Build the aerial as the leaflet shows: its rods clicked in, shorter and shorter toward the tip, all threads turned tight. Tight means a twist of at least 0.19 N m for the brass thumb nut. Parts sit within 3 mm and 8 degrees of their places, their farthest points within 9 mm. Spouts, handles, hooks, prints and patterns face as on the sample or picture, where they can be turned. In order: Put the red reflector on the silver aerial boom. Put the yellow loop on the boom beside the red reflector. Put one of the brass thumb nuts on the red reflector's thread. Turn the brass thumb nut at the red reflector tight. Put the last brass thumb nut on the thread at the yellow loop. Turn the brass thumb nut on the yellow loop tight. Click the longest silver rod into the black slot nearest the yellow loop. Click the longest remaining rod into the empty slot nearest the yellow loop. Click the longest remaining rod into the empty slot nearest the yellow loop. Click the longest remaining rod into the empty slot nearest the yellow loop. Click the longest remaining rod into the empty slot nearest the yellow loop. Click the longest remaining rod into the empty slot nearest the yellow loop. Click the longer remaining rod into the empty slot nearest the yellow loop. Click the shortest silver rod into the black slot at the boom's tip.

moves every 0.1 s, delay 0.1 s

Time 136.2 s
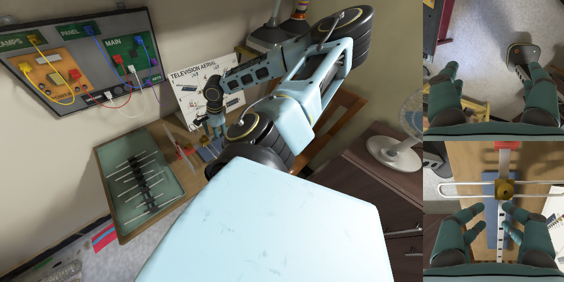C552 R503624358500600499443501582027t519478631i519521631m481522631r481478631e564529335 L396576158500600500541500591112t519566631i519434631m481434631r481566631e449554115 E434552

Ri500501500
R499500502
R490500515
R480500526
R480503520
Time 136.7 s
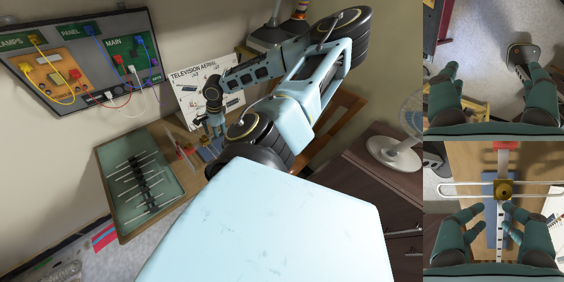C552 R502624359500600499443501582028t519478631i519522631m481522631r481478631e563529335 L396576158500600500541500591112t519566631i519434631m481434631r481566631e449554115 E434552

R484507505
R484506491
R481503484
R477498486
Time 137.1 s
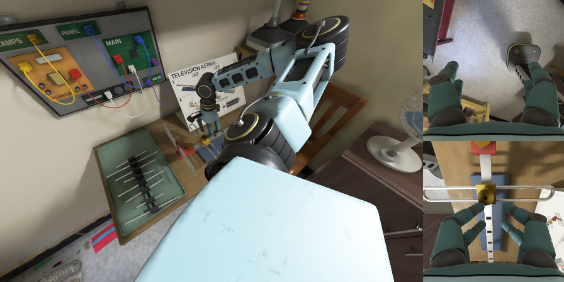C552 R497625362501600499443501582029t518477631i519522631m481522631r481478631e560533340 L396576158500600500541500591112t519566631i519434631m481434631r481566631e449554114 E434552

R478496490t501502500
R494497483t501503500e503502498
R511498474
R518501480
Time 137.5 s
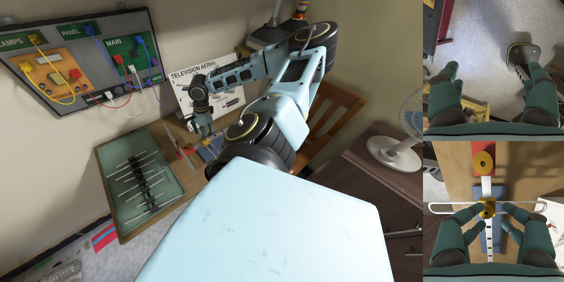C552 R491624358500600499443501582028t519478631i519522631m481522631r481478631e558536342 L396576158500600500541500591112t519566631i519434631m481434631r481566631e450554115 E434552

R517505493t500499500
R517505508
R520504515
R524500513
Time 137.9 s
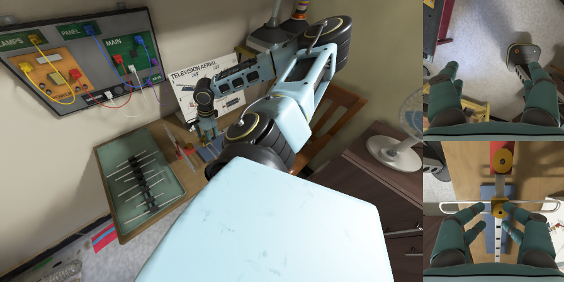C552 R495624355500600500443500582028t519478631i519523631m481522631r481478631e560533340 L396576158500600500541500591112t519566631i519434631m481434631r481566631e449554115 E434552

R523497510i500497500
R509497518
R492498527i500496500
R484502521i500499500
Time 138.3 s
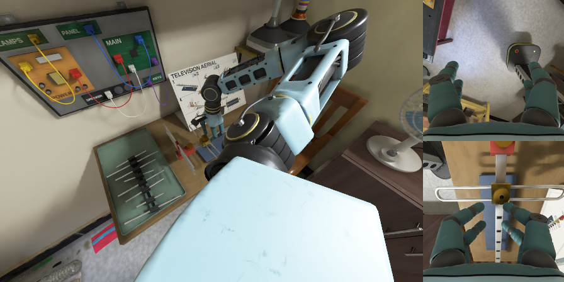C552 R501624359500600499443500582029t519478631i519522631m481522631r481478631e563530336 L396576158500600500541500591112t519566631i519434631m481434631r481566631e449554115 E434552

R484506505
R484506491
R481502484
R478498486
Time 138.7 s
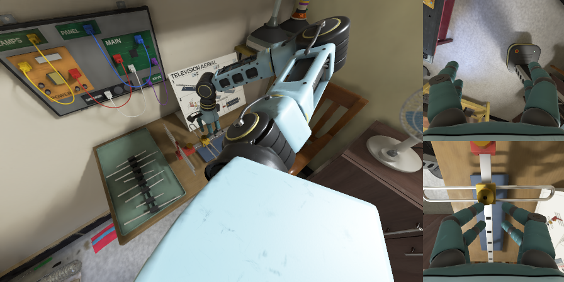C552 R497625362501600499443501582028t518477631i519521631m481522631r481478631e560534340 L396576158500600500541500591112t519566631i519434631m481434631r481566631e449554114 E434552

R478496490t500503500
R493496483
R510498474t500503500
R518501480t500501500
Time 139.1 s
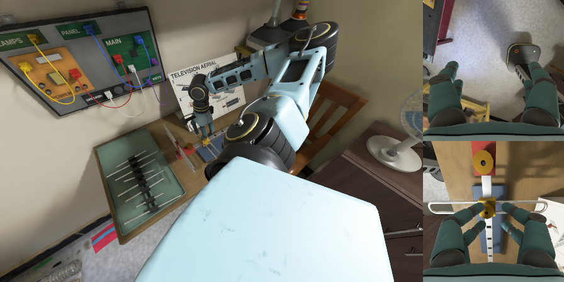C552 R491624358500600499443501582027t519478631i519521631m481522631r481478631e558536342 L396576158500600500541500591112t519566631i519434631m481434631r481566631e449554115 E434552

R517505493t500499500
R517505508
R520504515
R524500513
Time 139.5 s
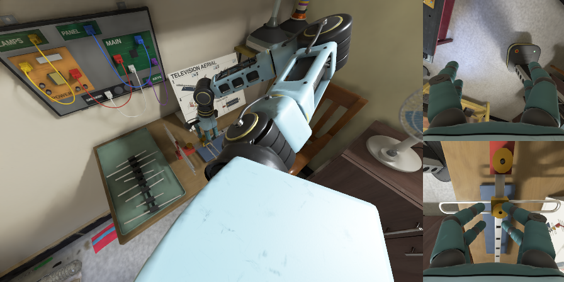C552 R495624355500600500443500582027t519478631i519522631m481522631r481478631e560532340 L396576158500600500541500591112t519566631i519434631m481434631r481566631e449554115 E434552

R523497510
R508497518i500499501e502503500
R492498527e493514512
R485502520
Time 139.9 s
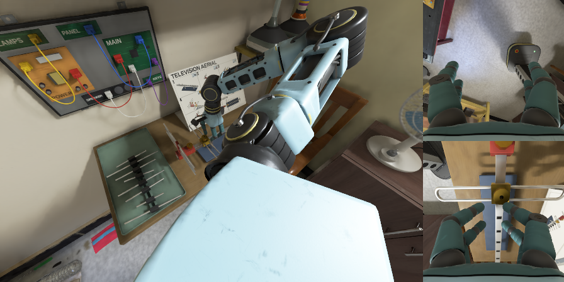C552 R501624359500600499443500582029t519478631i519522631m481522631r481478631e563530336 L396576158500600500541500591112t519566631i519434631m481434631r481566631e449554115 E434552

R485506505
R484506491
R481502484
R478498487
